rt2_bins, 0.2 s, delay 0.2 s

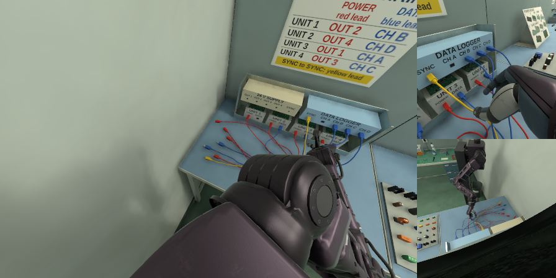R 17 -594 1019, 48 -53 -70, -74 -67 0, 15, tips 13 20 104, 13 59 105, 5 36 62, -8 34 55, -18 33 50. Base. Head -45 55. Camera 99 -53 1526, 41 -40 -82, -71 -71 0

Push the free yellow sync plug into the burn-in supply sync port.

0 159 144 119 130 130 155 207 128 128 128 128 128 128 128 128 128 128 128 128 128 128 128 128 128 128 128 128
